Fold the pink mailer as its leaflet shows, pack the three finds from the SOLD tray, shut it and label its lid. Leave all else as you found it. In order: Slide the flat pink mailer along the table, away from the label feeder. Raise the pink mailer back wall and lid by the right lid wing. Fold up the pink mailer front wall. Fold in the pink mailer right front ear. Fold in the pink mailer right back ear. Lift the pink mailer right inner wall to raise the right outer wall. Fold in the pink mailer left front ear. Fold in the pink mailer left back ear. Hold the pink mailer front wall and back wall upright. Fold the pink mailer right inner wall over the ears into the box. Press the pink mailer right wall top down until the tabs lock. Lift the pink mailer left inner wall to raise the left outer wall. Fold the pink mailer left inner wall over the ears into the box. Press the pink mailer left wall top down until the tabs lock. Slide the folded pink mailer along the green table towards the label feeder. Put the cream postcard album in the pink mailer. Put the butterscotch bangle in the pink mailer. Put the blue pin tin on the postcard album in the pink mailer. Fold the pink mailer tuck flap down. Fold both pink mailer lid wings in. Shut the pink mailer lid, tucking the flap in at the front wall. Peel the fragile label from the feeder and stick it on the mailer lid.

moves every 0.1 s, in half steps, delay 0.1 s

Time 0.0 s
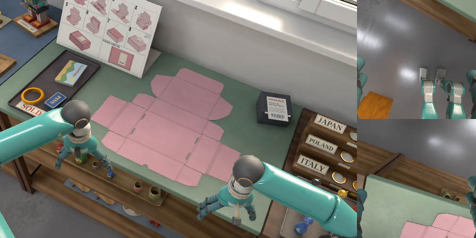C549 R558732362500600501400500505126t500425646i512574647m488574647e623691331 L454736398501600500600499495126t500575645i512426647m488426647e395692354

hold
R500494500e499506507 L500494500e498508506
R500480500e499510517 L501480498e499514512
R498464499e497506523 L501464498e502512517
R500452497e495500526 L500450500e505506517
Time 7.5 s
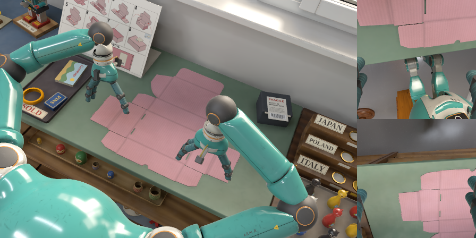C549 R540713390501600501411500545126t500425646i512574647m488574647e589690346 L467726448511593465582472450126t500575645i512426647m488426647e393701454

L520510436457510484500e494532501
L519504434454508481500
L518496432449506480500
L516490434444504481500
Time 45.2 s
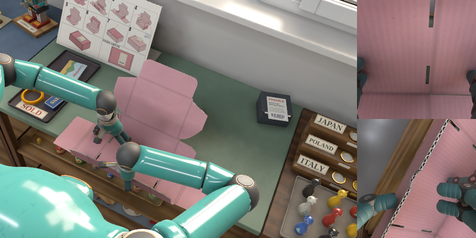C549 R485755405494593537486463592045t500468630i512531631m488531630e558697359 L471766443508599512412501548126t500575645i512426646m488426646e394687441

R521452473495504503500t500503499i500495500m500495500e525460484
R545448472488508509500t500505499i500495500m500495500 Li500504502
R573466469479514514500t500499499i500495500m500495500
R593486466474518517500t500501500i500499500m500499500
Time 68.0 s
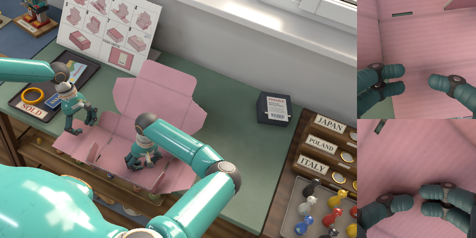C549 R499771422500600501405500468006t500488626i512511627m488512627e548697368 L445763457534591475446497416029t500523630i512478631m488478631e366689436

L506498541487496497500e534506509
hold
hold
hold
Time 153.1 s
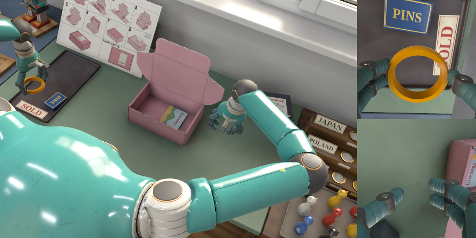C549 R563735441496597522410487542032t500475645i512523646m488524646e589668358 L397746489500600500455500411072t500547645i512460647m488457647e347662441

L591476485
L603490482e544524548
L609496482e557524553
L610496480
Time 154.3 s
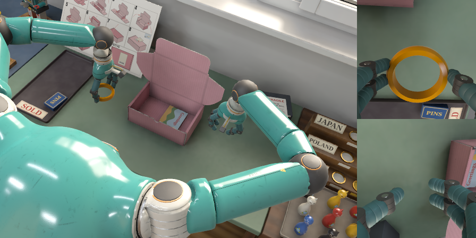C549 R563735441496598522410487542032t500475645i512523646m488524646e589669358 L462740479500600499455499411072t500547645i512460647m488457647e389676467

L608504512
L608502512
L601508508
L589520504
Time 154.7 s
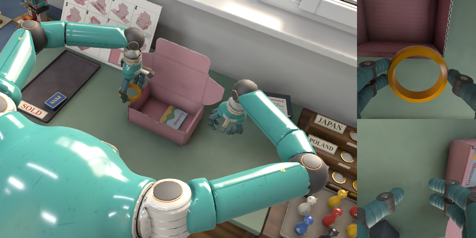C549 R563735441496598522410487542032t500475645i512523646m488524646e589668358 L486740482500600500455500411072t500547645i512460647m488457647e413679468

L570540499
L548562494
L525584494
L510592497e520542488
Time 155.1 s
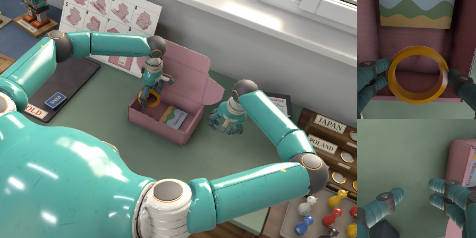C549 R563735441496598522410487542032t500475645i512523646m488524646e589668358 L503751481500600500454500411072t500547645i512460647m488457647e431687464

L503566500
L500536500
L500520500
L500514500
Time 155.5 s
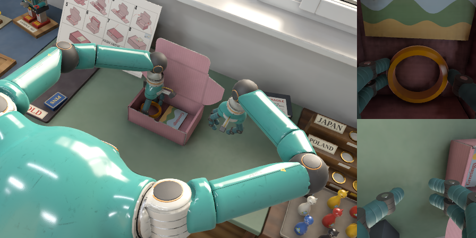C549 R563735441496597522410487542032t500475645i512523646m488524646e589668358 L503763481500600500455500411072t500547645i512460647m488457647e432691462

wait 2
L500502500t500487499i500510498m500511499
Lt500496500i500503500m500504500
Lt500501500i500499500m500499500
Lt500502500i500498500m500498500
Lt500503500i500497500m500497500
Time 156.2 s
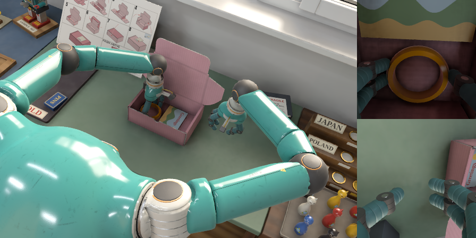C549 R563735441496597522410487542032t500475645i512523646m488524646e589668358 L503765481501600500455500411075t500549645i512459647m488456647e432692462

Lt500504500i500496500m500496500
Li500491500m500495500
Lt500501500i500489500
Lt500499500i500490500
hold
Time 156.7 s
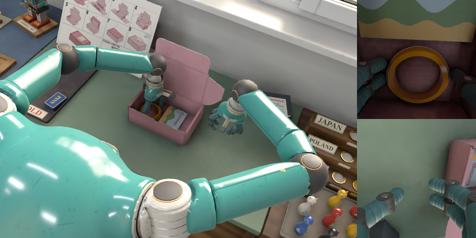C549 R563735441496597522410487542032t500475645i512523646m488524646e589668358 L503765481501600500455500411084t500553645i512452647m488451647e432692462

L500496500i500496499
L500474500t500499500i500501500
L500446500i500503500
L498418503i500504500
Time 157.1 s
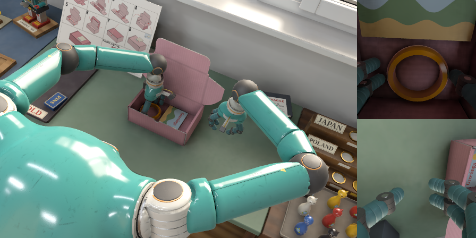C549 R563735441496598522410487542032t500475645i512523646m488524646e589668358 L503763481501600500455500411086t500552645i512446646m488450647e432691462

L489404504
L461408507
L432428512e430456521
L410458523e414468519
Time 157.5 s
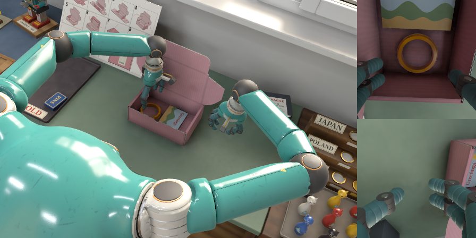C549 R563735441496597522410487542032t500475645i512523646m488524646e589668358 L500744482501600500454501411084t500551645i512449646m488450647e426682466

L400480533499500502500e410482511
L396492538e409490505
L398492539t500502500i500499500m500498500e410488501
L396498528
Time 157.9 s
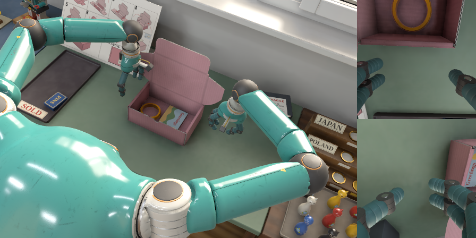C549 R563735441496597522410487542032t500475645i512523646m488524646e589668358 L479738489501600500454501411084t500551645i512449646m488450647e406677468

L396498515500502500500
L396502499500506500500
L394506485499508502500
L395506481499508502500
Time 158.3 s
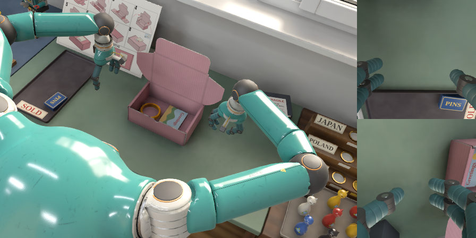C549 R563735441496597522410487542032t500475645i512523646m488524646e589669358 L456738492501600500453501412087t500553645i512449646m488449647e386675466

L392506481499508502500
L395506481500508500500
L395504481500508500500e417466447
L394506480499508502500e425460443
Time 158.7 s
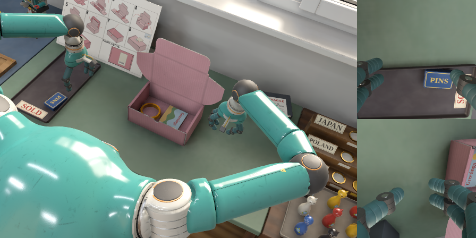C549 R563735441496597522410487542032t500475645i512523646m488524646e589669358 L430739488500600501447501415087t500553645i512449646m488449647e360669455

L401506480499508502500
L439504487
L480500497
hold
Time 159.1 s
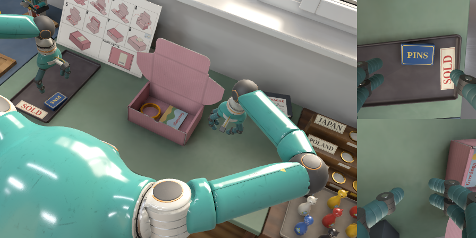C549 R563735441496597522410487542032t500475645i512523646m488524646e589668358 L413740485500600501443501418087t500553645i512449646m488449647e352664447

hold
L499538502t500501500i500498500m500498500
L496576499
L494592501
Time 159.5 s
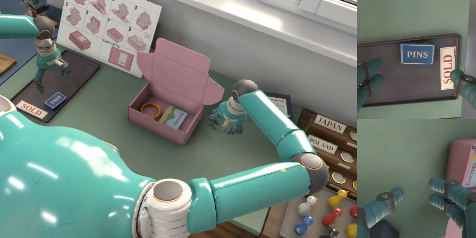C549 R563735441496597522410487542032t500475645i512523646m488524646e589668358 L413743485500600500443500418088t500553645i512448646m488448647e352665447

L496584502
L497566500
L498542499
L500524500
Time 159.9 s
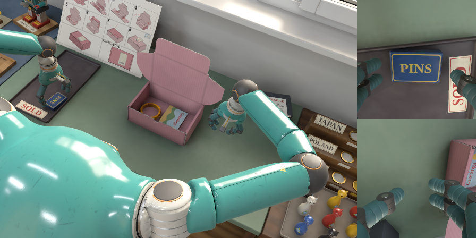C549 R563735441496598522410487542032t500475645i512523646m488524646e589668358 L412761485500600500443500418090t500554645i512447646m488447647e354673450

L501518498
L500516500
L500514500
R500500500 L498508499
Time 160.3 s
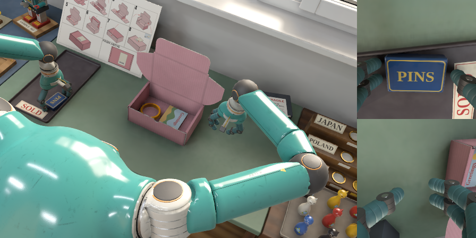C549 R563735441496597522410487542032t500475645i512523646m488524646e589668358 L412765485500600501443500418089t500554645i512447646m488447647e354675450

L498508499
hold
hold
L498502499i500499501
L498498499
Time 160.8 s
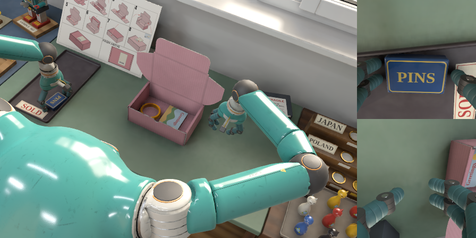C549 R563735441496597522410487542032t500475645i512523646m488524646e589668358 L412765485500600501443501418090t500554645i512447646m488447646e354675450

L500496500
hold
hold
L500500500i500501500
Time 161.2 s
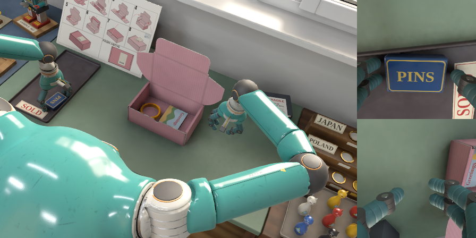C549 R563735441496597522410487542032t500475645i512523646m488524646e589668358 L412765485500600500443500418090t500554645i512446647m488447647e354675450

Lt500495500i500503499m500504500
Li500504499m500505500
Li500504500m500505500
Li500506500m500505500
Lt500499500i500506500m500505500
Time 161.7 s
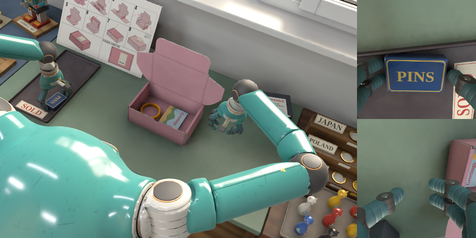C549 R563735441496597522410487542032t500475645i512523646m488524646e589668358 L412765485500600500443500418081t500549645i512451647m488452647e354675450

Lt500498500i500505500m500505500
Lt500497500i500505500m500505500
Lt500497500i500505500m500505500
Lt500497500i500505500m500505500
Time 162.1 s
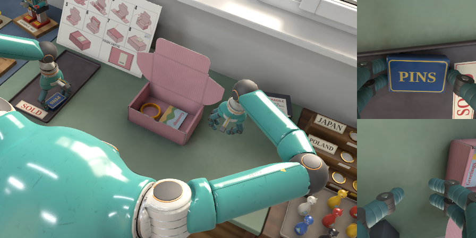C549 R563735441496597522410487542032t500475645i512523646m488524646e589668358 L412765485500600500443500418074t500548645i512456646m488457646e354675450

Lt500501500i500501500m500501500
Lt500494500i500504500m500504500
Lt500488500i500508500m500508500
Lt500482499i500512499m500512499
hold
L500498500t500483498i500514498m500514498
L500490500
L500478500
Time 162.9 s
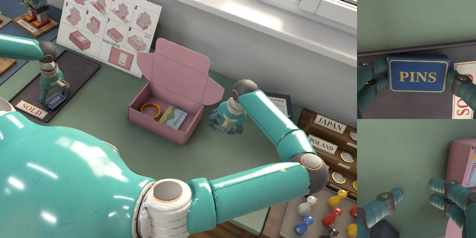C549 R563735441496597522410487542032t500475645i512523646m488524646e589668358 L412765485500600500443500418070t500546645i512458647m488459647e354675450

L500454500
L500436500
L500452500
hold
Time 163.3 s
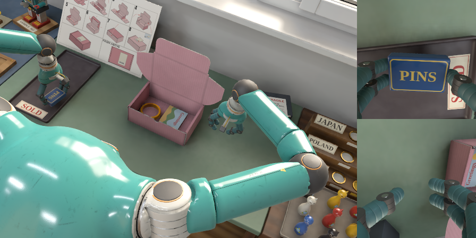C549 R563735441496597522410487542032t500475645i512523646m488524646e589668358 L412756485500600501443500418070t500546645i512459646m488459646e353670449

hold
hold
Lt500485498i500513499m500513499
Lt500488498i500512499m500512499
